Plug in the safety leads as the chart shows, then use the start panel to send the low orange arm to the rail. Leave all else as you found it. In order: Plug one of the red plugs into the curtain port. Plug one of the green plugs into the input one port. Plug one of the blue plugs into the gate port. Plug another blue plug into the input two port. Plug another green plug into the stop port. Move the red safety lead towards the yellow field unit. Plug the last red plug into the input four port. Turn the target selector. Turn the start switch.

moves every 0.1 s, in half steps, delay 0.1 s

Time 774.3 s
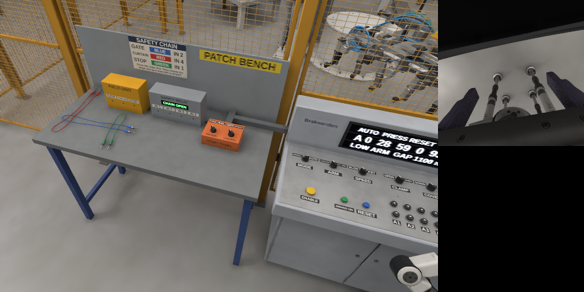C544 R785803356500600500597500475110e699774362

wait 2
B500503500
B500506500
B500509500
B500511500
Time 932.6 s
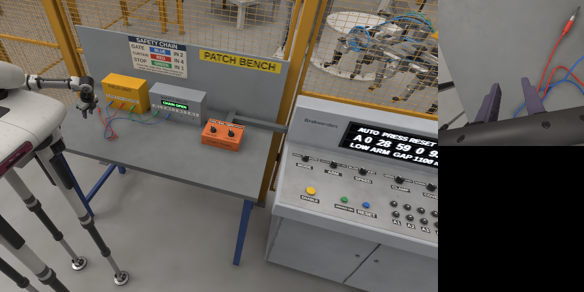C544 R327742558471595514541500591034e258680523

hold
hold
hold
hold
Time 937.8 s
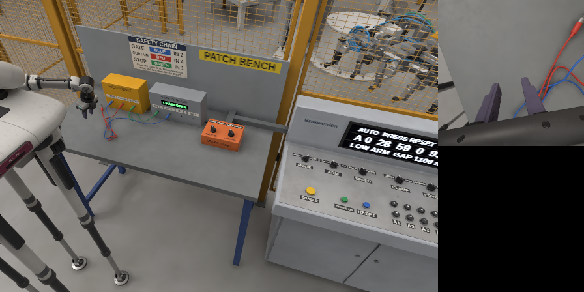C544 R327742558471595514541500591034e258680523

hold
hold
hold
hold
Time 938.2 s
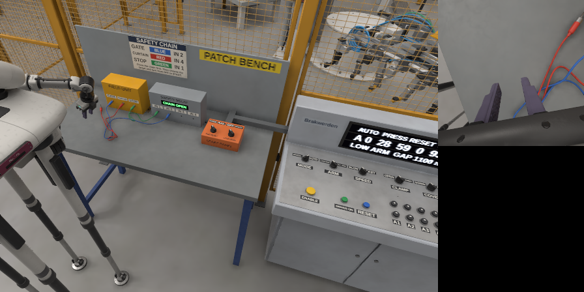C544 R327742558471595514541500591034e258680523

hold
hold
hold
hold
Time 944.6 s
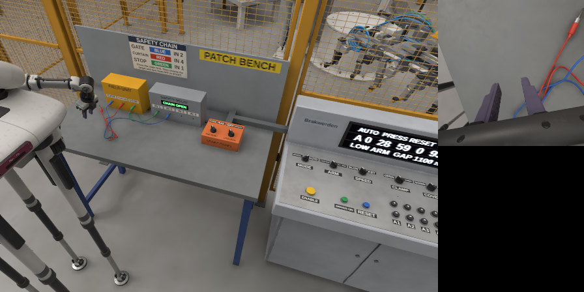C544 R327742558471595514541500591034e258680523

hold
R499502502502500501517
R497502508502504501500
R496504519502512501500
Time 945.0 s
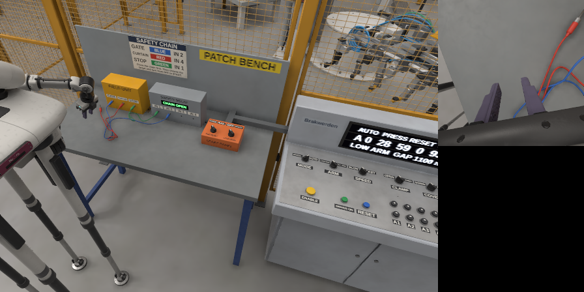C544 R327743558470594515542499591042e258680523

R496508538502526501500
R494512554502538504500
R491516569502548504500
R490518578505554503500e489522498
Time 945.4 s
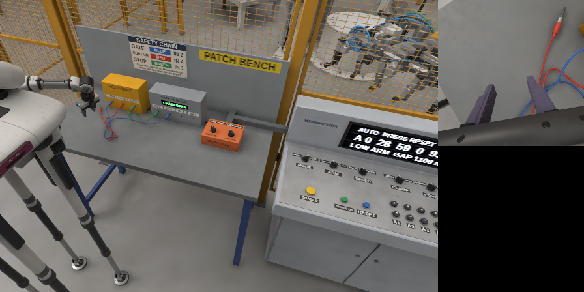C544 R326745568473594523562499578051e257684524

R489518583505556503500e483528496
R491516584507556505500e485528497
R491518584505556503500e485532497
R492520582505556503500
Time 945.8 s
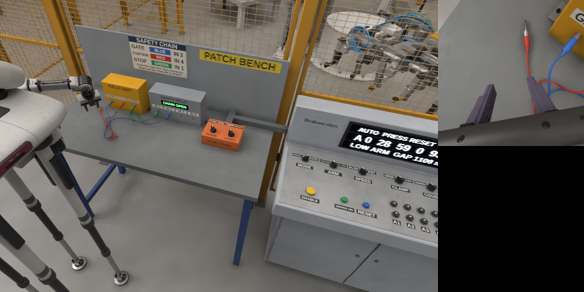C544 R324748585482592535588499548051e254690524

R495524581505554503500
R499528579505548503500
R504532566503530502500e503530517
R507530543e511518520
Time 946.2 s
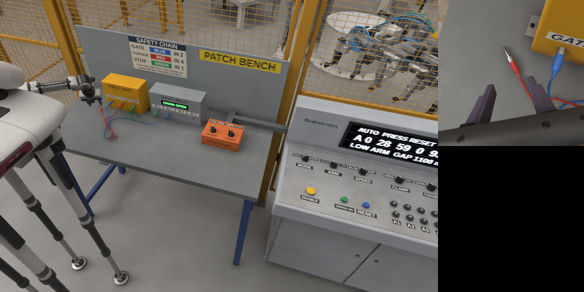C544 R323754601492591541598501518051e254697526

R505518521503502499500e506506509
R503508507
hold
R500498500500500500500
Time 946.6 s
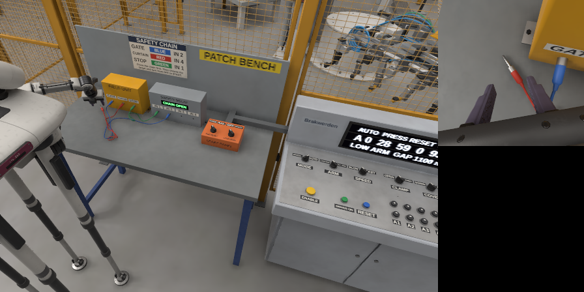C544 R324756603492590542598500517051e254698527

hold
hold
hold
hold
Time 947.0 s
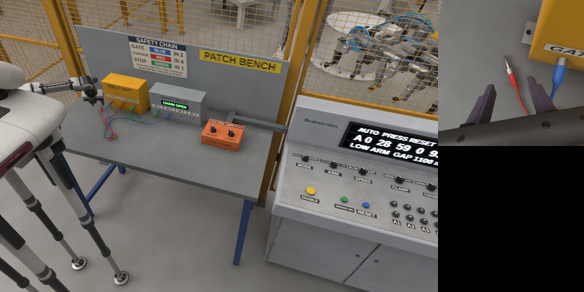C544 R324756603492590542598500517051e255698527

hold
hold
hold
hold
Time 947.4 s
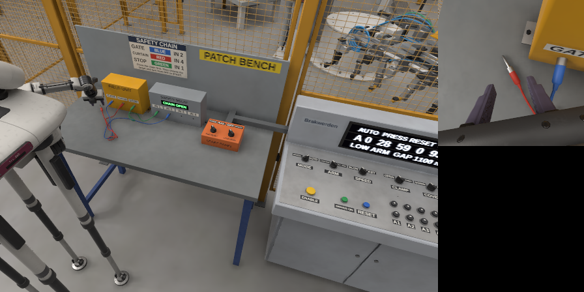C544 R324756603492590542598500517051e255698527

hold
R502516508500510500500
R503530514498518499500
R501544516498520499500
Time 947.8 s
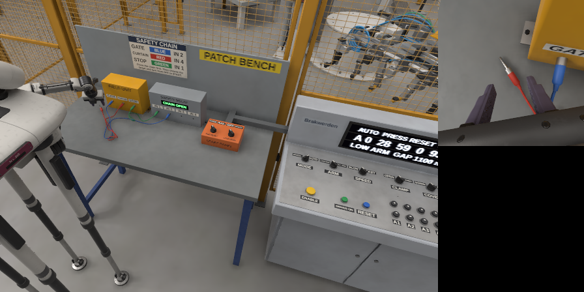C544 R324759605495591542599500511051e254700527

R502548511500516500500
R503544507
R502534501
R500520500e499508502
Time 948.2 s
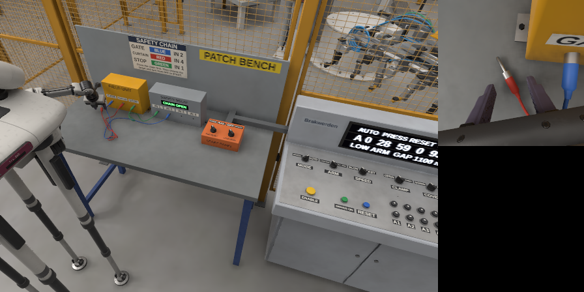C544 R325768606498591542600500504051e254706528

Re500498500
hold
hold
hold
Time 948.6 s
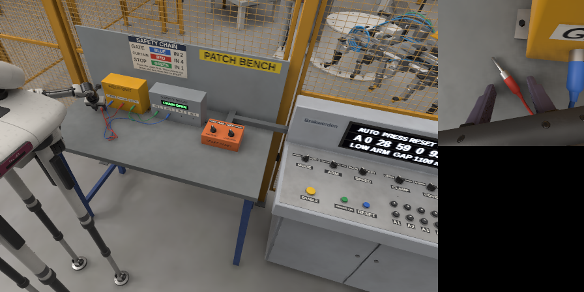C544 R325769606498591542600500504051e254706528

hold
hold
hold
hold
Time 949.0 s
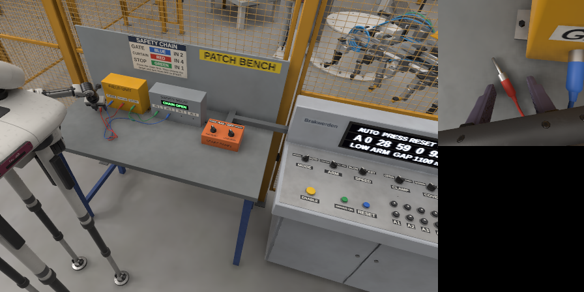C544 R325769606498591542600500504051e254706528

hold
hold
hold
hold
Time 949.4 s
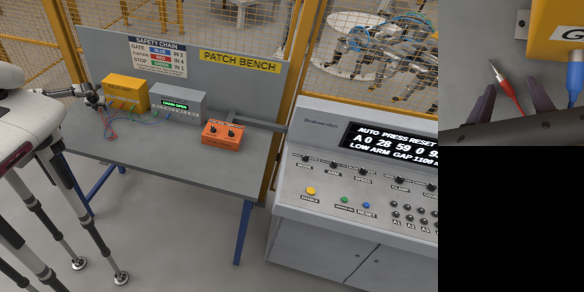C544 R325769606498591542600500504051e254706528

hold
hold
hold
hold
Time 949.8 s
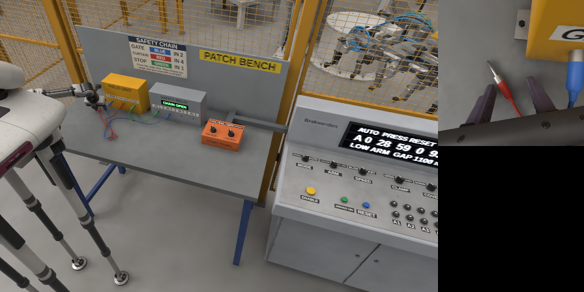C544 R325769606498591542600500504051e254706528

hold
hold
hold
hold
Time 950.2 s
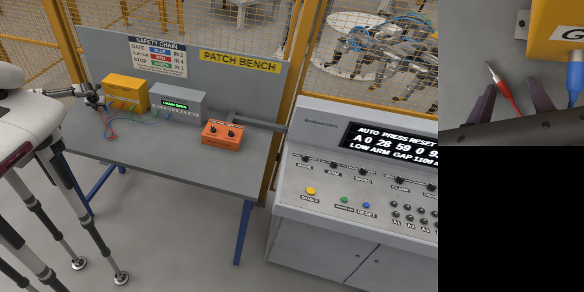C544 R325769606498591542600500504051e254706528

hold
hold
hold
hold
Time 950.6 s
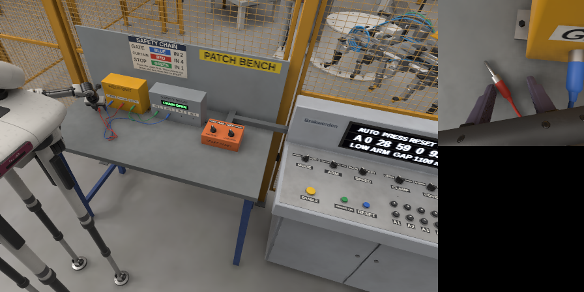C544 R325769606498591542600500504051e254706528

hold
hold
hold
hold
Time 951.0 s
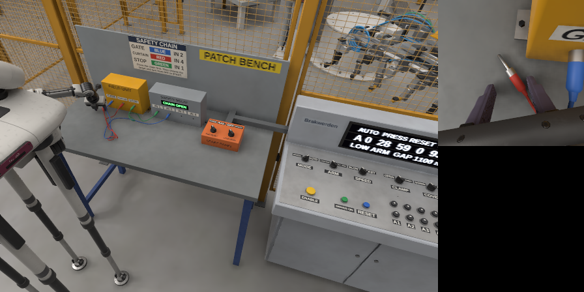C544 R325769606498591542600500504051e254706528

hold
hold
hold
hold
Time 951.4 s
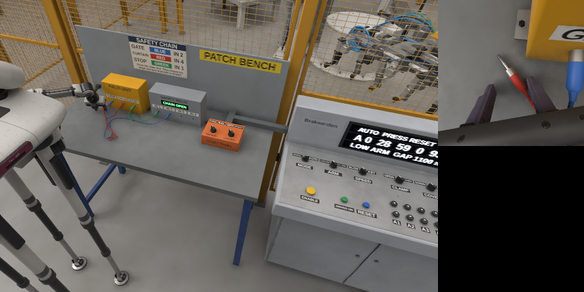C544 R325769606498591542600500504051e254706528

hold
hold
hold
hold
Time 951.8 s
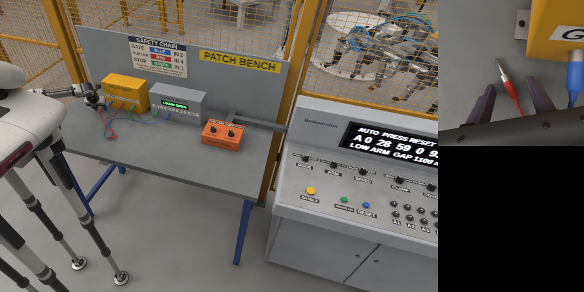C544 R325769606498591542600500504051e254706528

hold
hold
hold
hold
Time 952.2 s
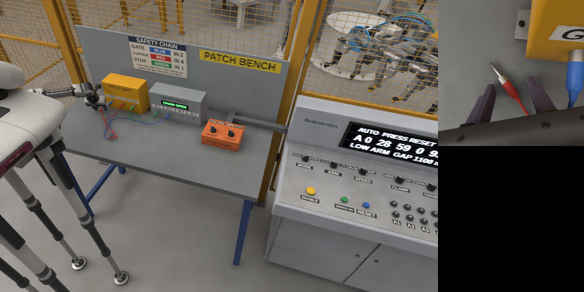C544 R325769606498591542600500504051e254706528

hold
hold
hold
hold
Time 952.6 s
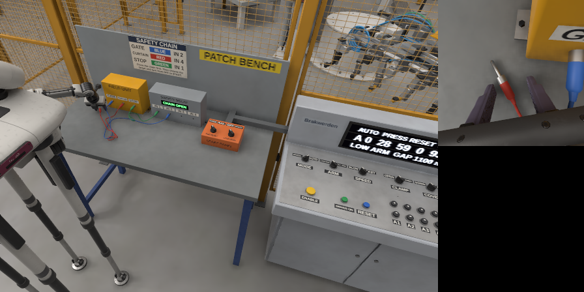C544 R325769606498591542600500504051e254706528

hold
hold
hold
hold
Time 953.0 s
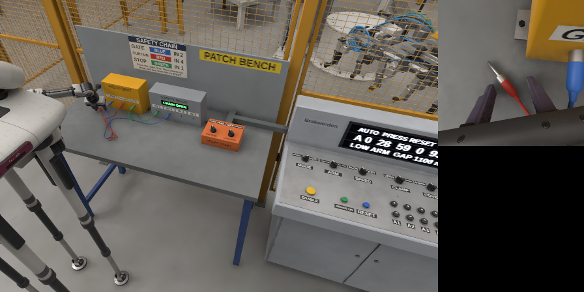C544 R325769606498591542600500504051e254706528

hold
hold
R498500496498500499460
R496500492500500500460
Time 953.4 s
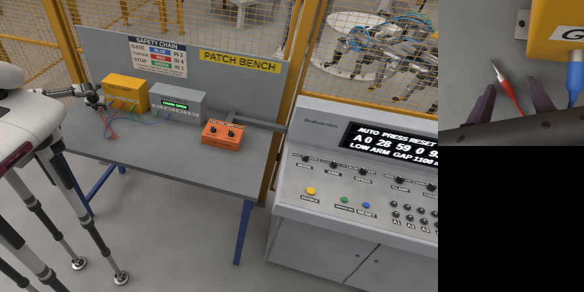C544 R324769606498591542600500504051e253706528

R495500494500500500460
hold
hold
R501500498500500500465
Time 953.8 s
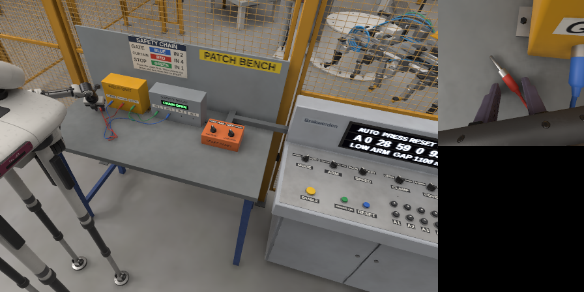C544 R324769605498591542600500504021e253706527

hold
hold
hold
hold
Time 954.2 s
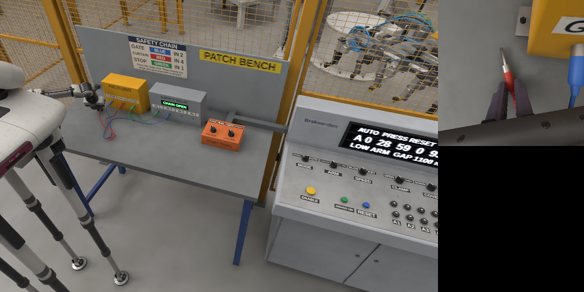C544 R324769605498591542600500504013e253706527

hold
R500500500500500500512
hold
hold
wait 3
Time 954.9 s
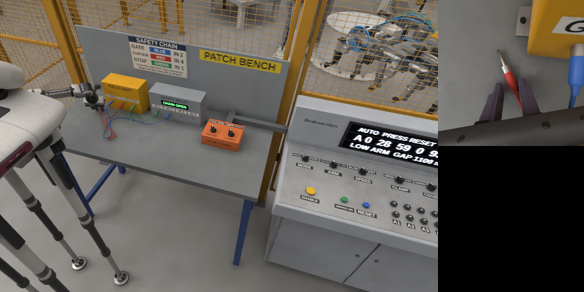C544 R324769605498591542600500504025e253706527

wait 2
R499502504
R499502509500498500500
R499500512500496500500
R499500512500494500500
R499500509
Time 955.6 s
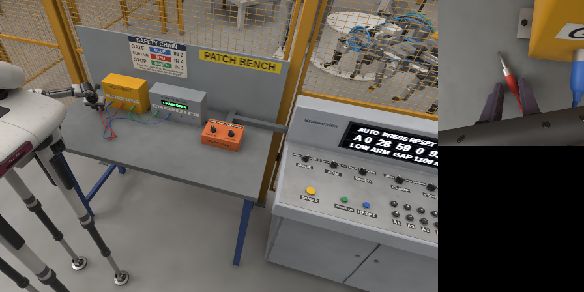C544 R324769607497591542600500506025e254706528

hold
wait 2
R500500500500500500475
hold
hold
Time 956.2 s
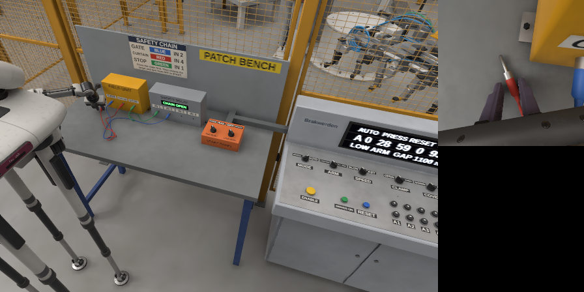C544 R324769608497591542600500507025e254706529

hold
hold
hold
R498490496
R495474489
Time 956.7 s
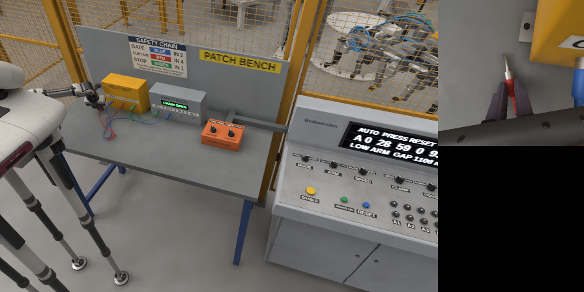C544 R324769608497591542600500507013e254706528

R491454482e489468480
R488438475
R489428466
R491424457500502500500
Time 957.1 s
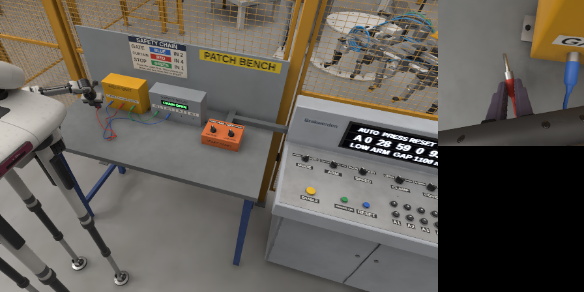C544 R322759603497591542600500507013e251699524

R502434441500506500500e481462460
R517452419500514500500e479470456
R537472404500518500500e482480463
R555488399498520499500e490488479
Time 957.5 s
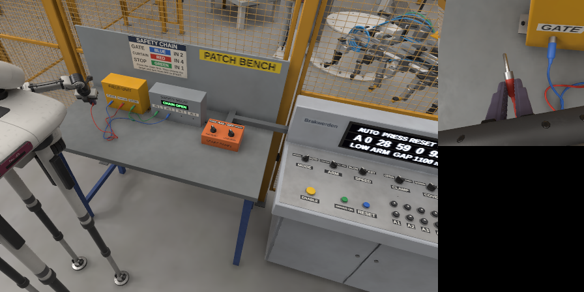C544 R323747590499590543600500501013e247694515

R575496408498518499500e507486507
R592498423498516499500e530482538
R607500440500512500500e552478565
R614500457500508500500e573474581
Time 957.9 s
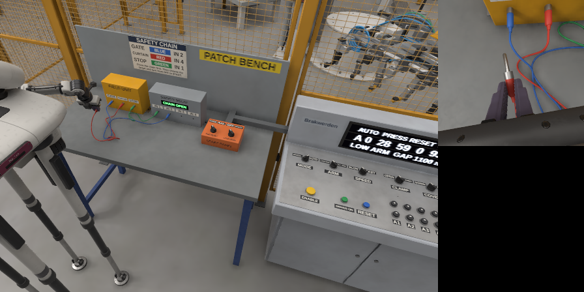C544 R339745572505591542599500489013e252690521

R619500465500508500500e588474587
R619500468498506499500e598482587
R618500467500506500500e605512591
R616500468500506500500
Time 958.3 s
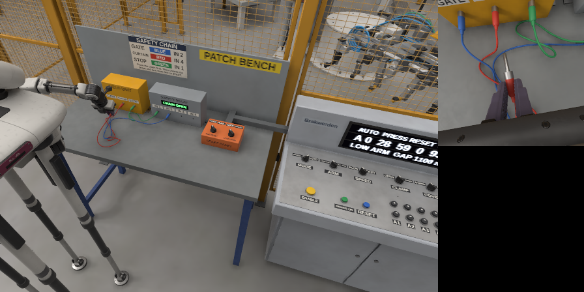C544 R363746565506591542599500485013e272687539

R616500468501506498500
R618500467500506500500
R618500467500506500500e625488544
R618500467500506500500e625488533
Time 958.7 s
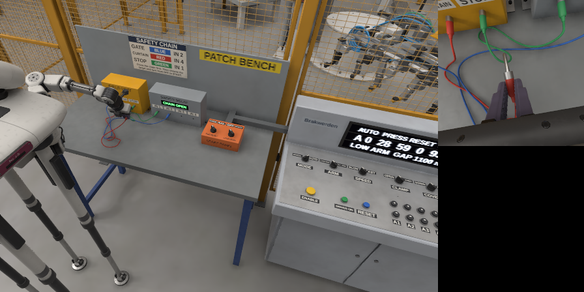C544 R387746558508591542598500481013e297686551

R616500468501506498500e623490522
R618500467499506497500e622496513
R616498468499506497500e619500507
R614500472500506500500e616504500
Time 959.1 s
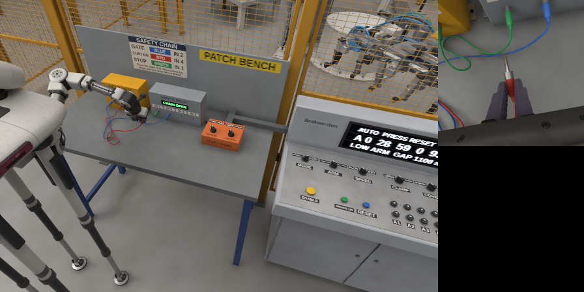C544 R411746551510591541597500477013e322685555

R612502478500506500500e611508494
R608504487e603512488
R603506495e592516486
R595506502498502499500e585516483
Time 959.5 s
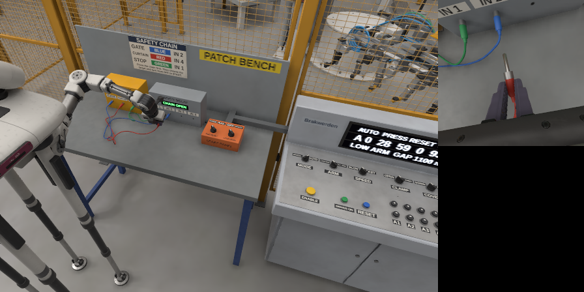C544 R433746547511591540597500474013e344687552

R589508508e576518482
R586508513e572520479
R582512518500502500500e569522477
R577512522e566522475
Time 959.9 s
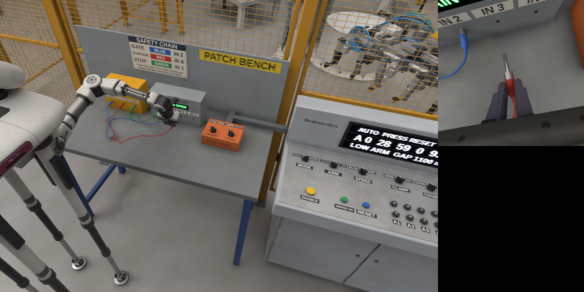C544 R452748549511591539596500474013e360691548

R567518526e555522477
R553524536
R536528539
R520530538
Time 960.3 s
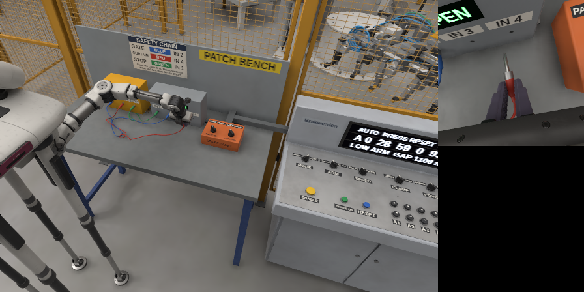C544 R464751554511591539596500473013e369696544

R508522527
R503510514
hold
hold
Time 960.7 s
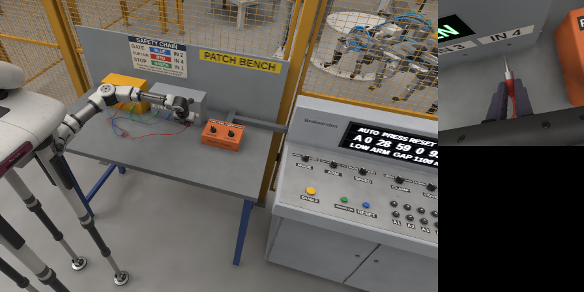C544 R466755559511591539596500473013e370699544

hold
R512502504497500501500
R522504508494498501500
R521504512
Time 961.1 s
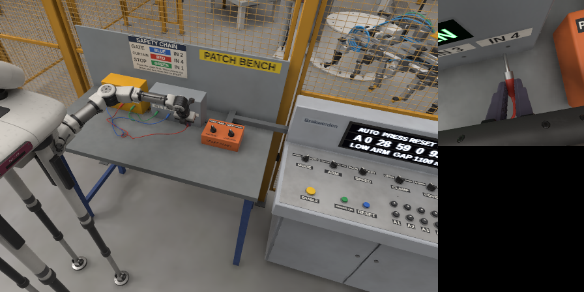C544 R468755560511592538596500473013e372700543

R512502518
R506500519500500500500
R504500519
R505500518
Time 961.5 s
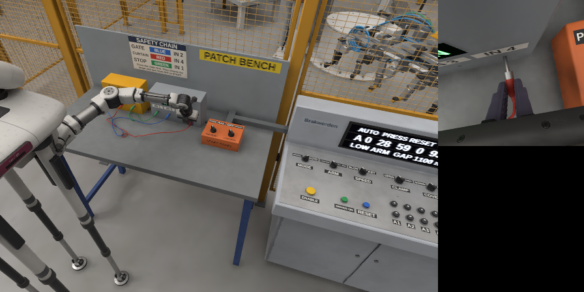C544 R470756563510592537596500474013e374701542

R505500518
R507500522
R506500526e508498496
R506500526e506494495
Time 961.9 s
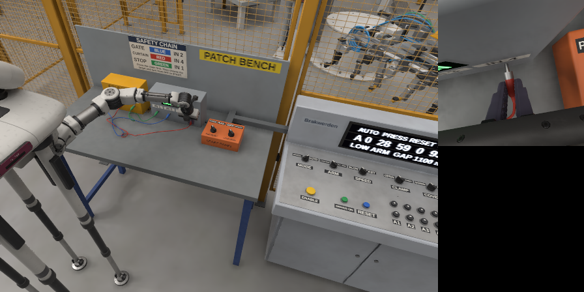C544 R471756565509593536596500473013e375701541

R507500532
R508502535
R509502536
R506502526
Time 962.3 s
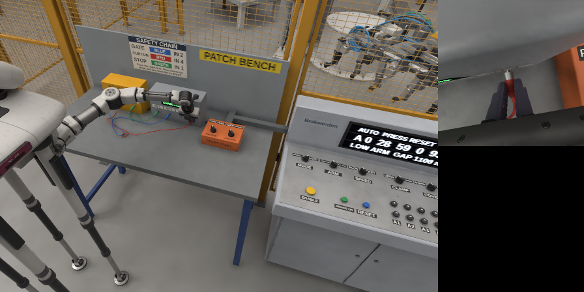C544 R472755568510593535596500473013e376702540

hold
R503502514
R500502507
R499502504
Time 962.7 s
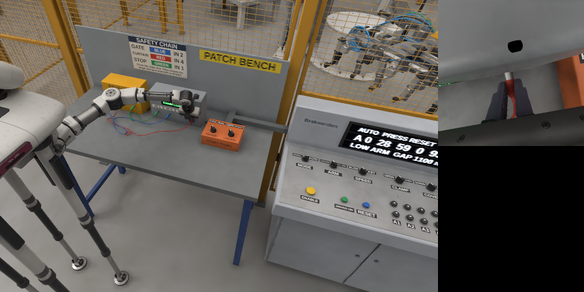C544 R472755568510593535596500473013e376702541

R501500503
R501500503
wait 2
R499500502502500501521
hold
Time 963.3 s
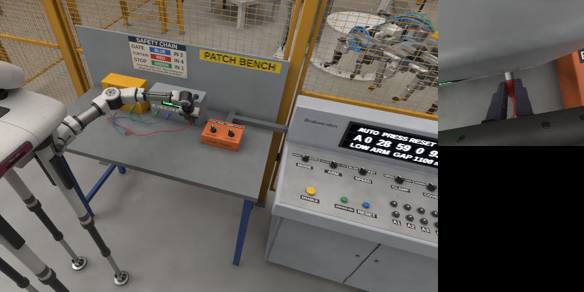C544 R472756568510593536596500473013e376701541

hold
R499500502501498498500
hold
hold
